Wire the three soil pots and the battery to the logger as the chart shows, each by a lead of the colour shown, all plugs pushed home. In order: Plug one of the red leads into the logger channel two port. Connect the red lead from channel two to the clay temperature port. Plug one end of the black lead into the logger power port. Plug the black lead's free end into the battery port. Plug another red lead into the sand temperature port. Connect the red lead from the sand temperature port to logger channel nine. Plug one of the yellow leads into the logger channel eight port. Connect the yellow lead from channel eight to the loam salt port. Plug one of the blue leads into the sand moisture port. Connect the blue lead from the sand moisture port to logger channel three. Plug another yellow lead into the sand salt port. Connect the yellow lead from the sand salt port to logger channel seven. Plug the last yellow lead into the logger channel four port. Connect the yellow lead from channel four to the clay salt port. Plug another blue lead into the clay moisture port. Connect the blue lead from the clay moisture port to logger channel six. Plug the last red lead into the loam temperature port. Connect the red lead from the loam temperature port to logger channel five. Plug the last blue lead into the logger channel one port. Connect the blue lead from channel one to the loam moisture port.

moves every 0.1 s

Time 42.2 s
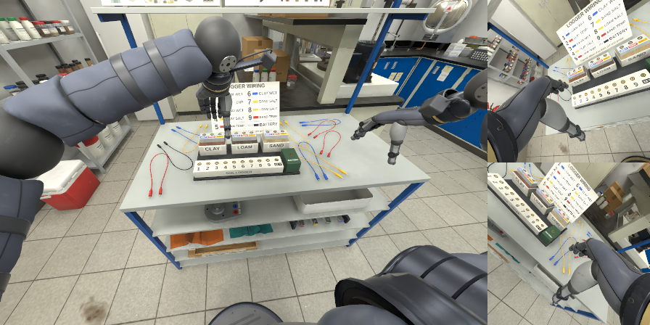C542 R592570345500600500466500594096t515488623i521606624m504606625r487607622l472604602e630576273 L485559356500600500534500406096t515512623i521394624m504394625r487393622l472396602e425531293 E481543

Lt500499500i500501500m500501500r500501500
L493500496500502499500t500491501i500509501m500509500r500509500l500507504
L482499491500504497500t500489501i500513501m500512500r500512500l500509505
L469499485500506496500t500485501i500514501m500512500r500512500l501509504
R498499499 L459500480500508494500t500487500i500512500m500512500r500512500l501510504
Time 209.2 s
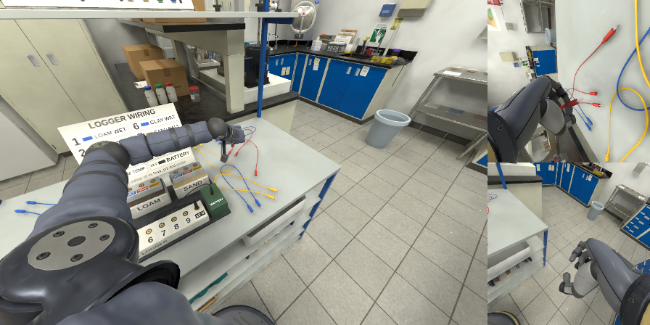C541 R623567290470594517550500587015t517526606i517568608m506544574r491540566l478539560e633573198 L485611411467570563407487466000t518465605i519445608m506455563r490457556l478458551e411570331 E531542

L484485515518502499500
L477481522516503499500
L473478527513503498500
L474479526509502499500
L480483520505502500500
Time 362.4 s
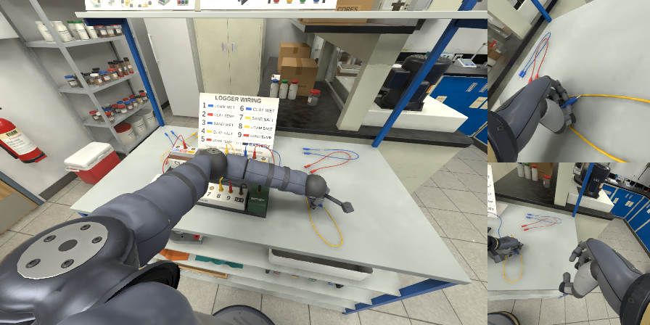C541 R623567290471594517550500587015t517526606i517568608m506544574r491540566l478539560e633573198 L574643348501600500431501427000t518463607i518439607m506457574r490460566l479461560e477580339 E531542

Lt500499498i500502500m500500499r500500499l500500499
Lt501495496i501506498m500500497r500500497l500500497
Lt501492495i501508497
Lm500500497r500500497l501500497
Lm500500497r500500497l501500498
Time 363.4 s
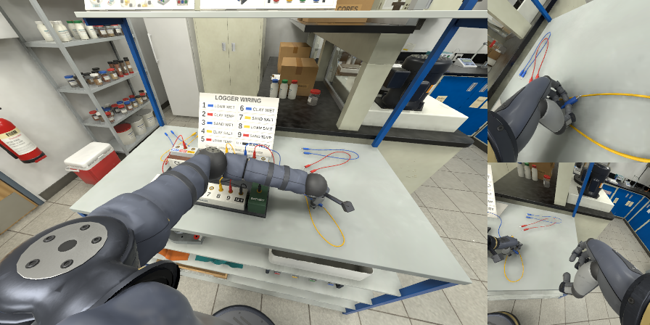C541 R623567290470594517550500587015t517526606i517568608m506544574r491540566l478539560e633573198 L573641347500600500431500427000t518462605i518441607m506457566r490460558l479460553e476580339 E531542

L499477501r500499498
L497470501501500501500m500499498r500499498l500499499e498481506
L495464501502500502500l500499499
L492456503502500503500
L490451503502500503500m500499499r499498499
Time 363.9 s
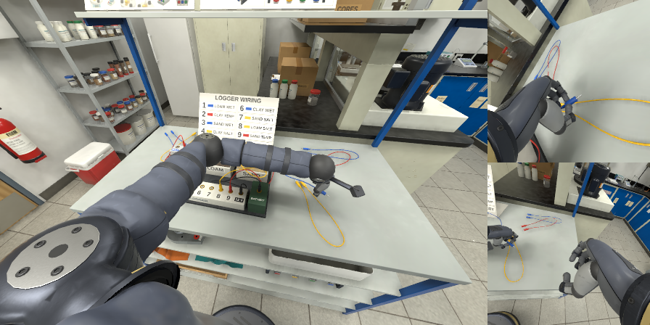C541 R623567290470594517550500587015t517526606i517568608m506544574r491540566l478539560e633573198 L571624348498600502432500427000t518462605i518441607m506456563r490459556l478458551e475570342 E531542

L490448503503500504500e495469506
L488449504503500504500e497469504
L483451506503500505500e491471504
L476456508504500505500e487473504
L468462510506500506500e482474503
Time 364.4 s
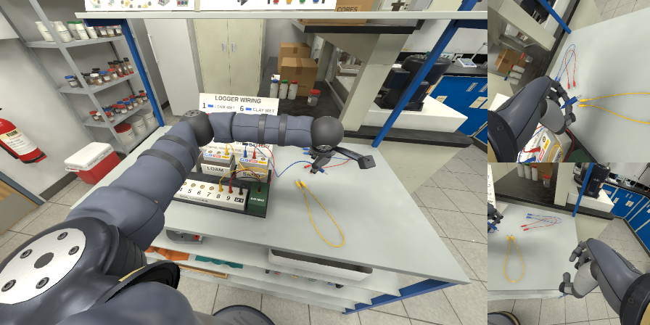C541 R623567290470594517550500587015t517526606i517568608m506544574r491540566l478539560e633573198 L561597351490599509432500427000t518462605i518441607m506455562r490457556l478458551e470554345 E531542

L463467513507500508500
L458475514507499509500
L456480515507499508500
L454486516507500508500
L452490517507500509500
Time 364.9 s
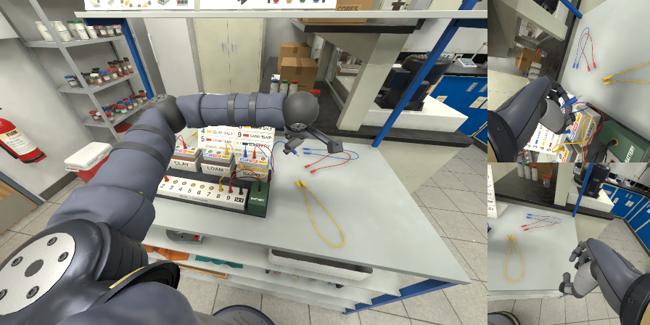C541 R623567290470594517550500587015t517526606i517568608m506544574r491540566l478539560e633573198 L535582360474594524432500427000t518461605i518441607m506455562r490457556l478458551e453545346 E531542

L451493517507499509500e465491496
L452495517508499508500
L452496517508500508500
L452498516507500509500
L451500517507499509500
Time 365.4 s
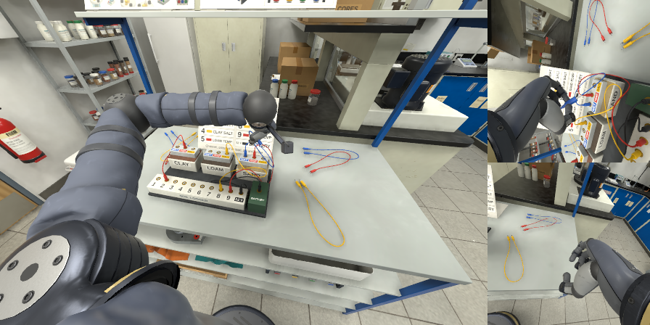C541 R623566290470594517550500587015t517526606i517568608m506544574r491540566l478539560e633573198 L507580370459584536433499426000t518461605i518441607m506455562r490457556l478458551e432543342 E531542

L451501517507499509500e462502487
L451503517507499508500e461502484
L452504516508500508500
L452505516508500508500
L452506516507499508500
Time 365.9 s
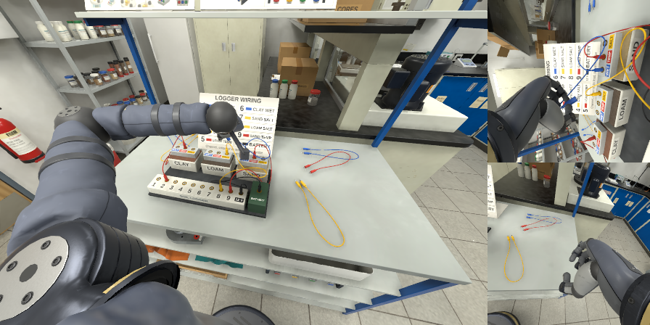C541 R623567290470594517550500587015t517526606i517568608m506544574r491540566l478539560e633573198 L479582379447571547433499425000t518461605i518441607m506455562r490457556l478458551e410547332 E531542

L459506514506499507500
L470505511505500506500
L484503506
hold
hold
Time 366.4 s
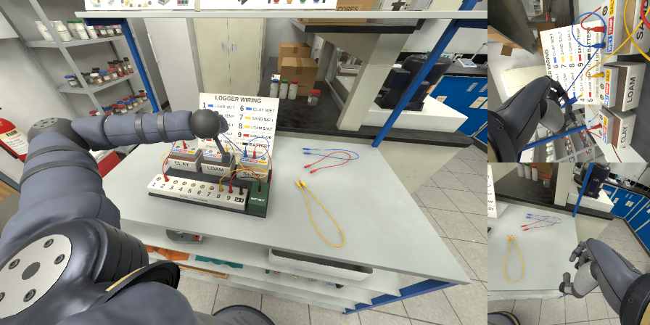C541 R623567290470594517550500587015t517526606i517568608m506544574r491540566l478539560e633573198 L468583383442564550434499425000t518461605i518441607m506455562r490457556l478458551e401550325 E531542

hold
hold
B491500500
B476500500
B461500500
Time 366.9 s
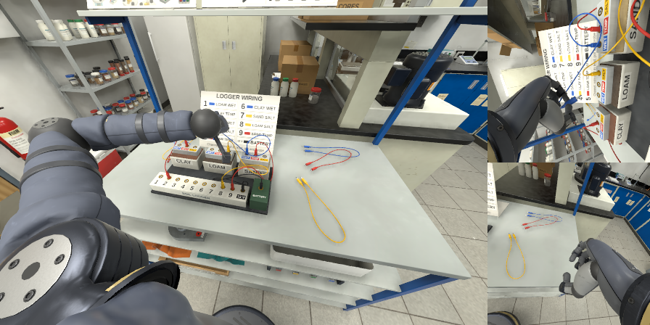C541 R623568290470594517550501587015t517526606i517568608m506544574r491540566l478539560e633573198 L468584383442564550434498425000t518461605i518441607m506455562r490457556l478458551e401550325 E531542

B452500500
B450500499
B456500499
B467500500
B482500500
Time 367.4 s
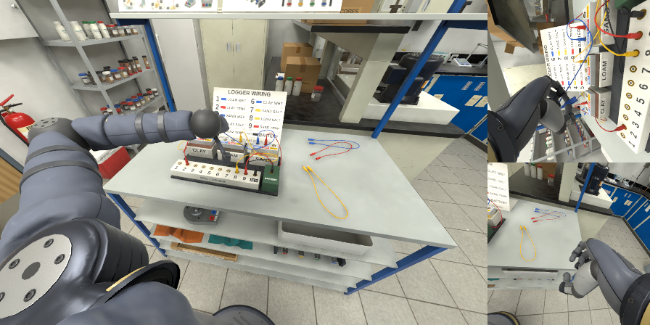C541 R623566290471594518550499586015t517526606i517568608m506544574r491540566l478539560e634573200 L468583384442564551434499425000t518461605i518441607m506455562r490457556l478458551e402550327 E531542

hold
hold
hold
hold
hold
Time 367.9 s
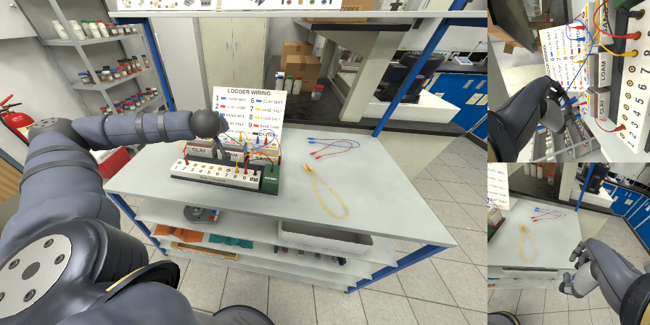C541 R623567290470594517550500587015t517526606i517568608m506544574r491540566l478539560e633573198 L468583383442564550434499425000t518461605i518441607m506455562r490457556l478458551e401550325 E531542

hold
hold
L499502501
L489508504502500502500
L478515507504500504500
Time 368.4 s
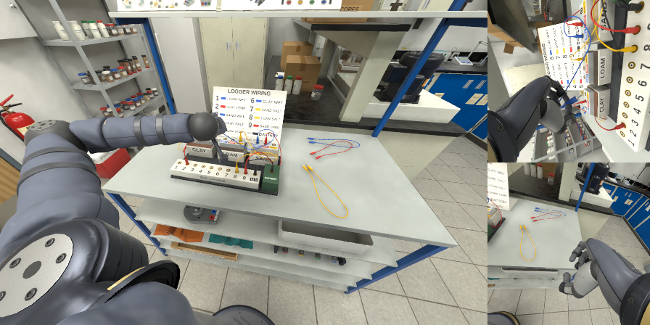C541 R623567290470594517550500587015t517526606i517568608m506544574r491540566l478539560e633573198 L464585384441562552434499425000t518461605i518441607m506455562r490457556l478458551e399551324 E531542

L469524510506500506500
L464532512507500507500
L464537512507500507500
L467538511506500506500
L473533509
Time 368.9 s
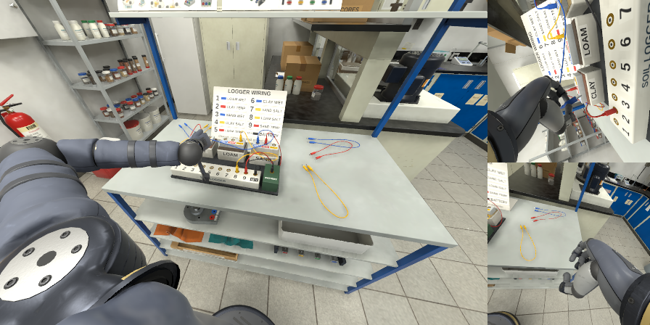C541 R623567290470594517550500587015t517526606i517568608m506544574r491540566l478539560e633573198 L446604391434548557434499425000t518461605i518441607m506455562r490457556l478458551e391556315 E531542

L479526507502501501500
L486518504
L492510502
L496504501
L499501500
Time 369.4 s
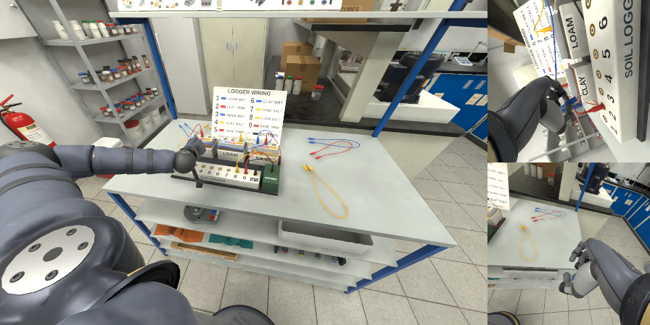C541 R623567290470594517550500587015t517526606i517568608m506544574r491540566l478539560e633573198 L440610393434547559434500425000t518461605i518441607m506455562r490457556l478458551e389557312 E531542

hold
hold
L500505500503500503500
L500510499506500507500
L499514499507499509500
L499515500508499510500
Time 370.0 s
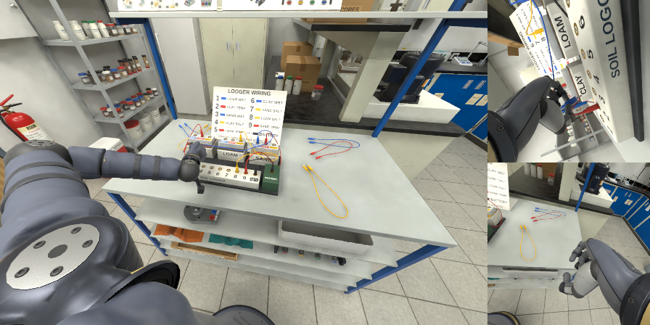C541 R623567290471594517550500587015t517526606i517568608m506544574r491540566l478539560e633573198 L439615392429535562434499425000t518461605i518441607m506455562r490457556l478458551e392558316 E531542

L499513499508500509500
L499510499506500506500
L499505499503500503500
hold
L500500500
hold
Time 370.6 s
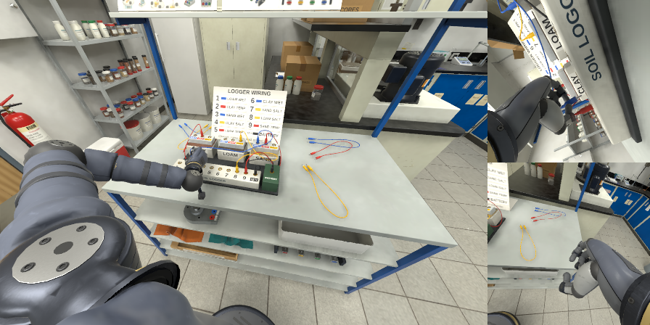C541 R623567290471594517550500587015t517526606i517568608m506544574r491540566l478539560e633573198 L439618392427524564434500425000t518461605i518441607m506455562r490457556l478458551e395561319 E531542

L500500500
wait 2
L500503500
L499506500501500500500
L499507500e502499503
L500505500e502498503
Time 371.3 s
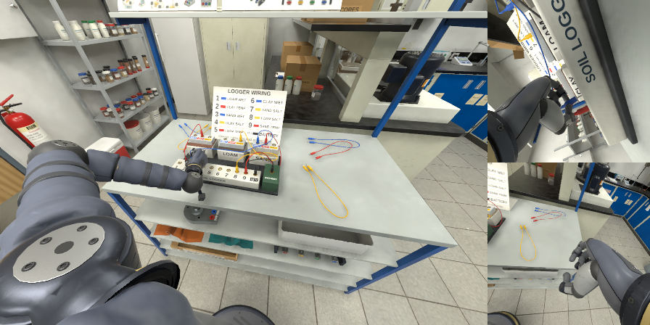C541 R623567290470594517550500587015t517526606i517568608m506544574r491540566l478539560e633573198 L439620392427524564434500425000t518461605i518441607m506455562r490457556l478458551e396561320 E531542

L501503500
L500504499
L500505500t502485492i503516491
L500506500
L501506498
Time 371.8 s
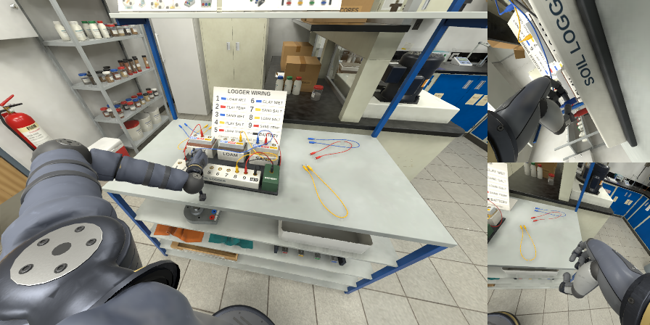C541 R623567290470594518550500587015t517526606i517568608m506544574r491540566l478539560e633573199 L439621393427523564434501425000t517461605i519440607m506455562r490457556l478458551e397561322 E531542

L502507496
L502507496
L501508497t504486491i502517489
hold
hold
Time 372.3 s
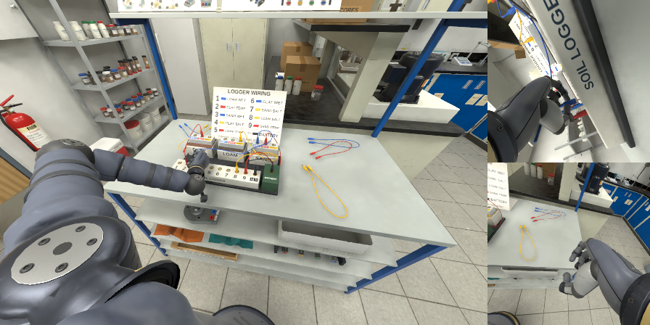C541 R623567290470594518550500587015t517526606i517568608m506544574r491540566l478539560e633573199 L441621392427523564434502425000t515460605i520440608m506455562r490457556l478458551e398562322 E531542

hold
L497507500
L495507502
L493508503t506486492i502517489
L492508504
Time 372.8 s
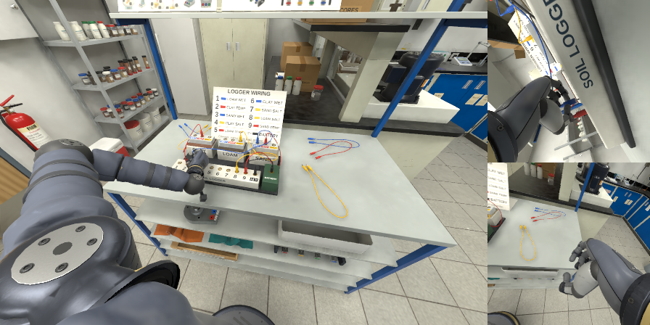C541 R623567290470594518550500587015t517526606i517568608m506544574r491540566l478539560e632573199 L439621393427523564434502425000t515460605i520440608m506455562r490457556l478458551e397562322 E531542

L493508503
L495506502
L497502500
L498497500
L498490500497500498500
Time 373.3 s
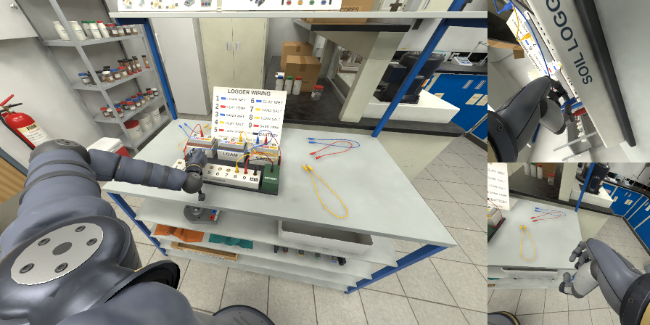C541 R623567290470594517550500587015t517526606i517568608m506544574r491540566l478539560e633573198 L438621393427524564434501425000t517461605i519441607m506455562r490457556l478458551e396561321 E531542

L499484499495501495500
L500482498493501493500t505485491
L501483498491500492500
L501485499492500493500
L501489499494500494500
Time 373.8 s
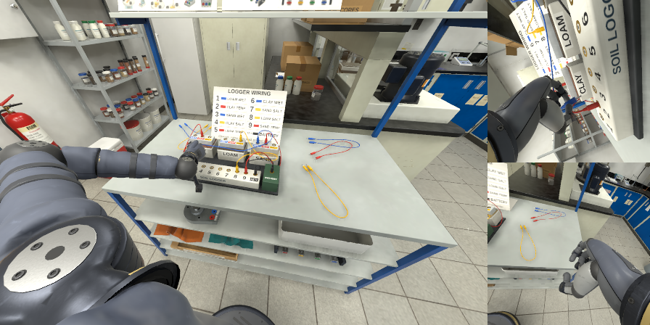C541 R623567290470594517550500587015t517526606i517568608m506544574r491540566l478539560e633573198 L439613392431540561434499425000t519461606i519441607m506455562r490457556l478458551e390557313 E531542

L500493499496500495500
L500496499497500497500
hold
L500499500
hold
hold
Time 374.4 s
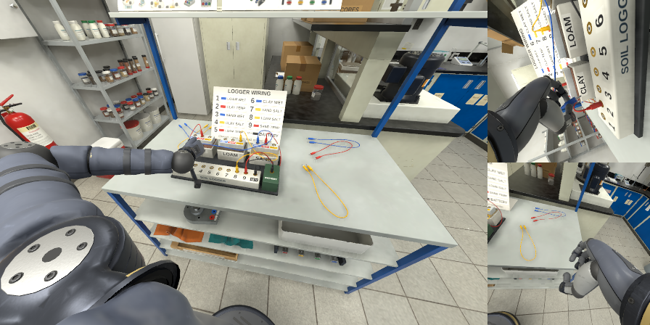C541 R623567290470594517550500587015t517526606i517568608m506544574r491540566l478539560e633573198 L439611392434547558433498425000t519461606i519441607m506455562r490457556l478458551e388556311 E531542

hold
L501505500503500503500
L501510500506500506500
L502513501508500508500
L502515501509500509500
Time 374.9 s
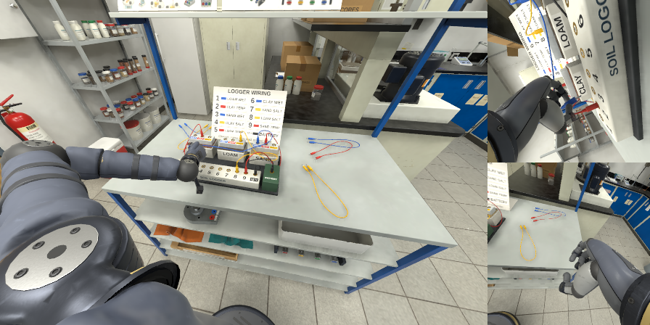C541 R623567290471594517550500587015t517526606i517568608m506544574r491540566l478539560e633573198 L439614392430538561434499425000t519461606i519441607m506455562r490457556l478458551e391558315 E531542

L501513501508500508500
L501510500507500506500
L501505500504500504500
hold
hold
hold
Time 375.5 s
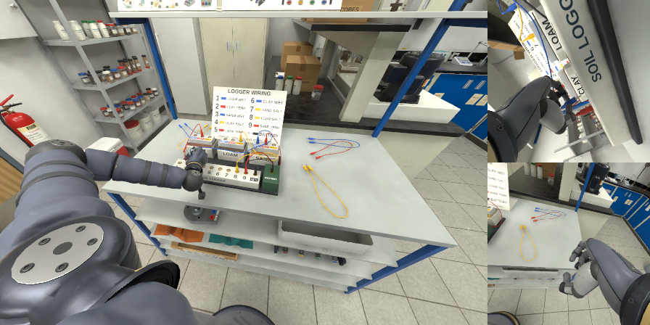C541 R623567290471594517550500587015t517526606i517568608m506544574r491540566l478539560e633573198 L440618393427524564433500425000t519461606i519441607m506455562r490457556l478458551e395561320 E531542

L499503500
L499506500
L500507500
L500505500
L500503500
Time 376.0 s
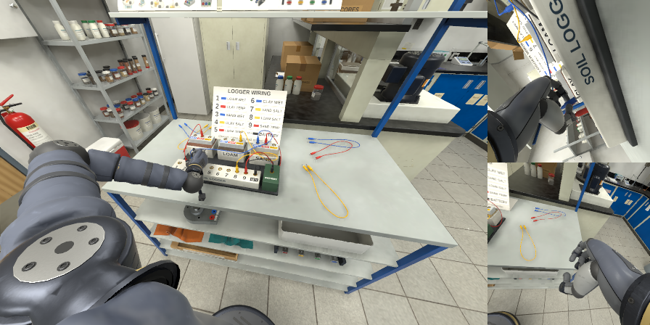C541 R623567290471594517550500587015t517526606i517568608m506544574r491540566l478539560e633573198 L439621393427524564434500425000t519461606i519441607m506455562r490457556l478458551e396561320 E531542

L500503500
L500504500499499500500e504499504
L501505499
L502506498
L503507496
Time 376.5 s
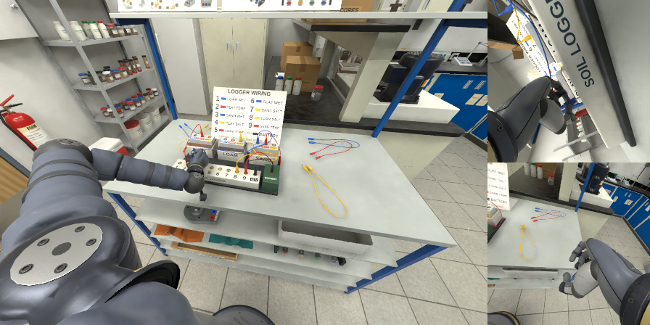C541 R623567290470594518550500587015t517526606i517568608m506544574r491540566l478539560e633573198 L440621393427524564434500425000t518461605i519441607m506455562r490457556l478458551e397561322 E531542

L503507496
hold
L501507498
L500507499
hold
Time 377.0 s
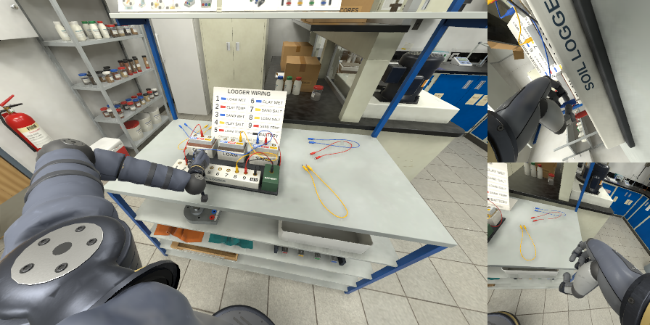C541 R623567290470594518550500587015t517526606i517568608m506544574r491540566l478539560e633573199 L441621392427524564434500425000t518461605i519441608m506455562r490457556l478458551e398562323 E531542

hold
hold
L496506501
L495506503
L493507504
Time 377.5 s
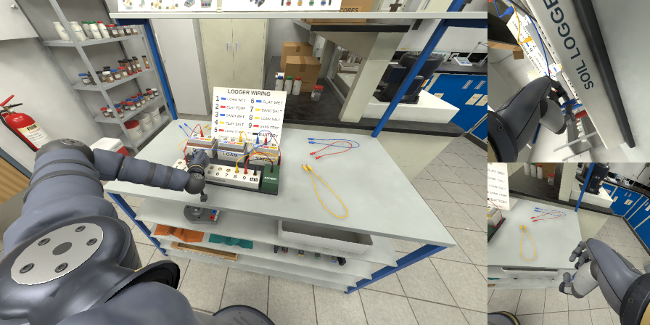C541 R623567290470594518550500587015t517526606i517568608m506544574r491540566l478539560e633573199 L440621393427524564434500425000t518461605i519441607m506455562r490457556l478458551e397562322 E531542

L492507505
L493507504
hold
L498502501
L498497500
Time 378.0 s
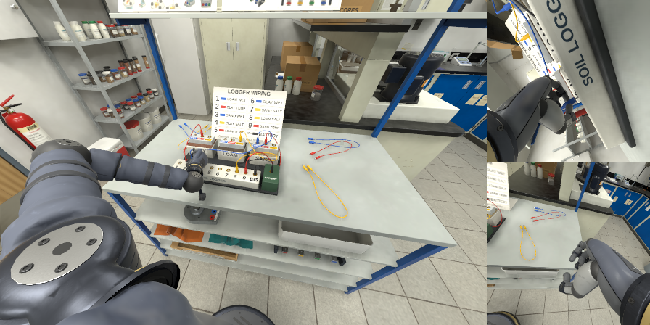C541 R623567290470594517550500587015t517526606i517568608m506544574r491540566l478539560e633573199 L439621394427525564434499425000t520461605i519441607m506455562r490457556l478458551e397561321 E531542

L498491500498500499500
L499484500496500496500
L501481498494501493500
L501482497492501491500
L501485498492500492500
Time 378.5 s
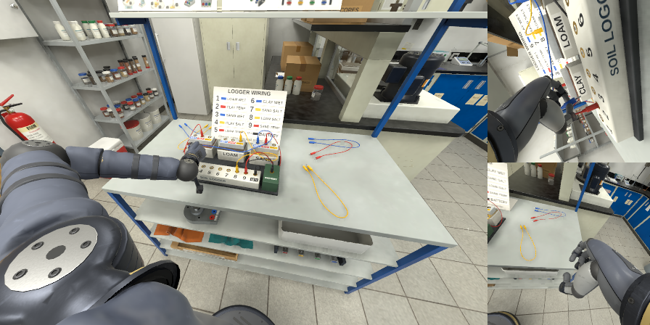C541 R623567290470594517550500587015t517526606i517568608m506544574r491540566l478539560e633573198 L439613393431540561433499425000t520461606i519441607m506455562r490457556l478458551e391558315 E531542

L501489499494500494500
L500493500496500495500
L500496500498500497500
hold
hold
L500500500
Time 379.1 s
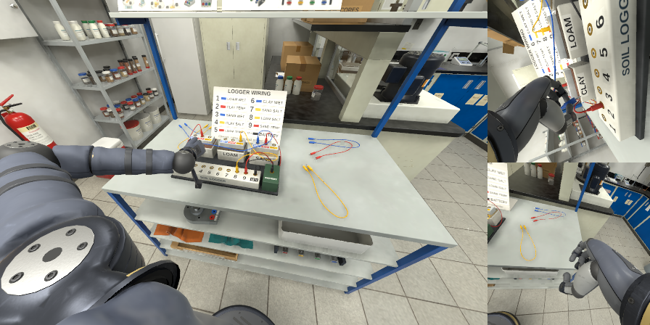C541 R623567290470594517550500587015t517526606i517568608m506544574r491540566l478539560e633573198 L439611392434547559433499426000t520461606i519441607m506455562r490457556l478458551e389556312 E531542

hold
hold
L501505499503500503500
L501510499506500506500
L501514499508500508500
L501515499509499509500
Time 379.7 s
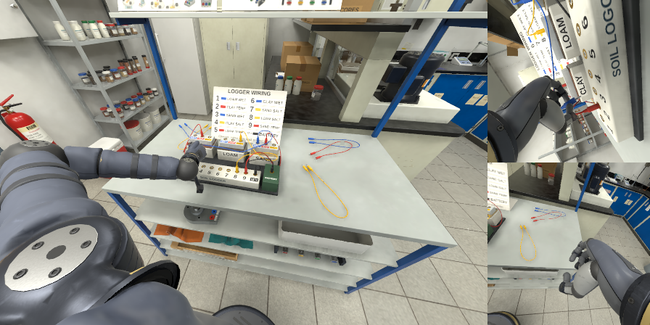C541 R623567290471594517550500587015t517526606i517568608m506544574r491540566l478539560e633573198 L440614392431537562433499426000t520461606i519441607m506455562r490457556l478458551e391558315 E531542

L501513499508499508500
L501510499506500506500
L501506499t501484490i503515490
L500502499501500501500
hold
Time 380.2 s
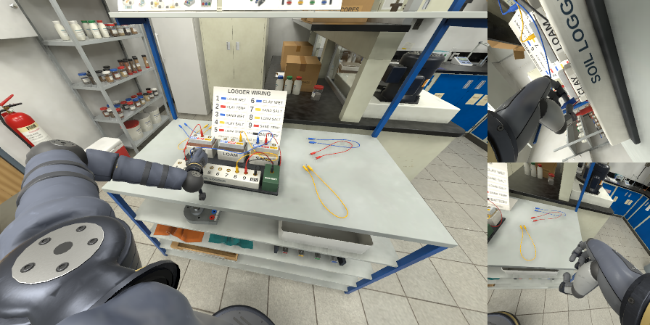C541 R623567290471594517550500587015t517526606i517568608m506544574r491540566l478539560e633573198 L440618392427524564434500425000t520461606i518441607m506455562r490457556l478458551e396561320 E531542

hold
hold
hold
hold
L501503500
L501506500
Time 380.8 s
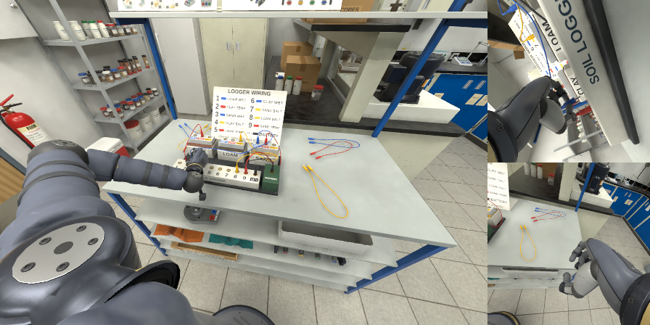C541 R623567290471594517550500587015t517526606i517568608m506544574r491540566l478539560e633573198 L440619392427524564434500425000t520461605i518441607m506455562r490457556l478458551e396561320 E531542

L501506500
L500505500500500501500
L499504500
L500503500e501498502
L500503500e502499502
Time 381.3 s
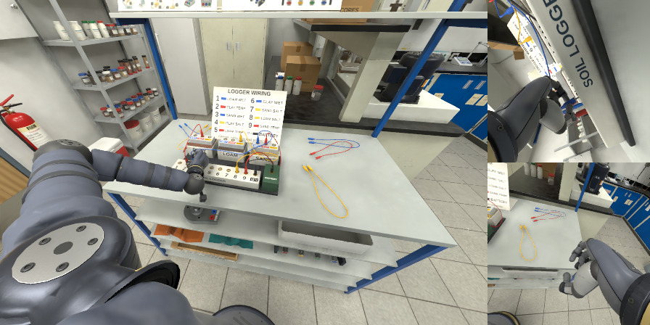C541 R623567290470594517550500587015t517526606i517568608m506544574r491540566l478539560e633573198 L440621392427524564434500425000t520461606i518441607m506455562r490457556l478458551e397562322 E531542

L500505500e501499502
L502505498
L503506497
L503506497
L502507497
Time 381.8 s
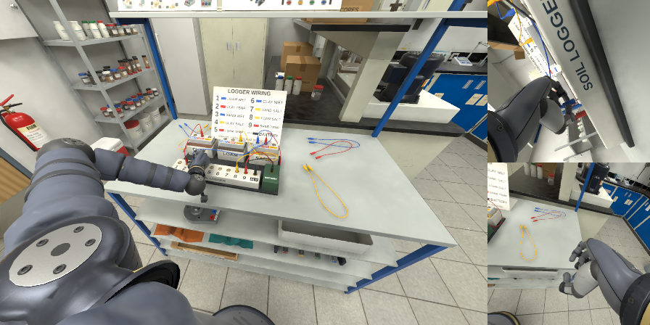C541 R623567290470594517550500587015t517526606i517568608m506544574r491540566l478539560e633573199 L441621392427523564434501425000t518461605i518441607m506455562r490457556l478458551e398562323 E531542

hold
hold
hold
hold
L497506500
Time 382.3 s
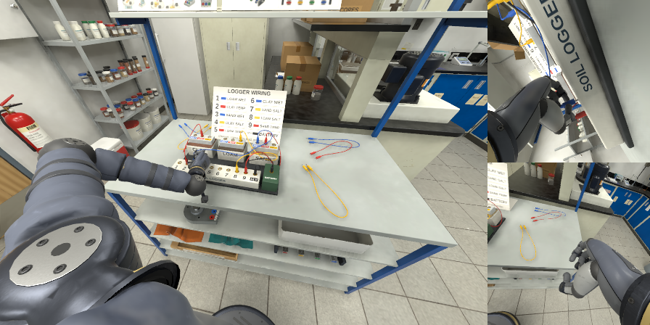C541 R623567290470594518550500587015t517526606i517568608m506544574r491540566l478539560e633573199 L442621391427523564434501425000t518461605i518441607m506455562r490457556l478458551e398562323 E531542

L496506502
L494507504
L492507505
Lt503485491
L496506502
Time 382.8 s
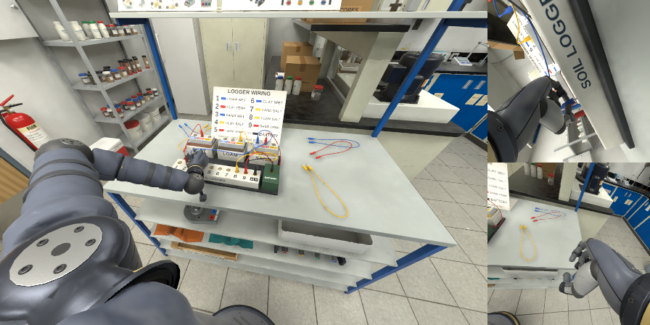C541 R623567290470594518550500587015t517526606i517568608m506544574r491540566l478539560e633573199 L440622393427524564434501425000t517461605i518441607m506455562r490457556l478458551e397561322 E531542

L497502501
L497497500498500500500
L498490500497500498500
L499483500496500495500
L500481499493500493500
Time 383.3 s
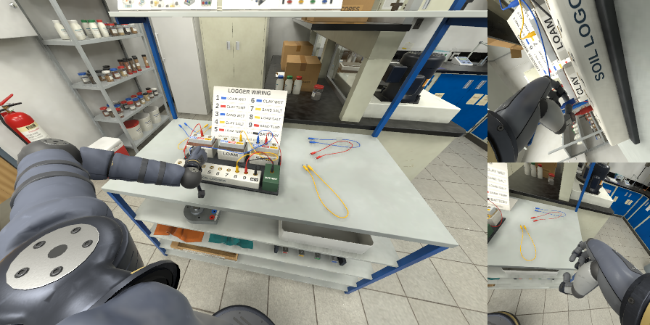C541 R623566290471594517550500587015t517526606i517568608m506544574r491540566l478539560e633573198 L439617392429532563434499425000t518461605i518441607m506455562r490457556l478458551e394559318 E531542

L501482499492500491500
L500486500492500492500
L500490500494500494500
L500493500496500495500
L500496500497501497500
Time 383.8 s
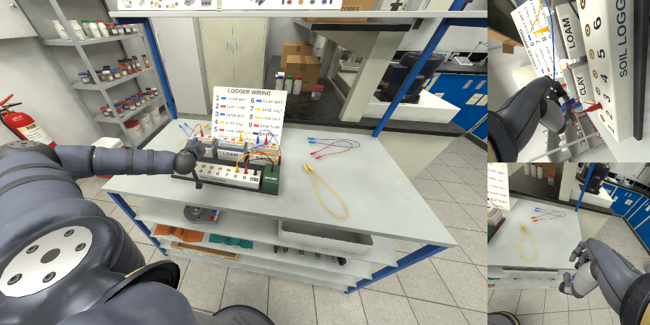C541 R623566290470594517550500587015t517526606i517568608m506544574r491540566l478539560e633573198 L440611392434547558433499425000t518461605i518441607m506455562r490457556l478458551e389556312 E531542

L500497500
hold
hold
hold
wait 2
L500501499
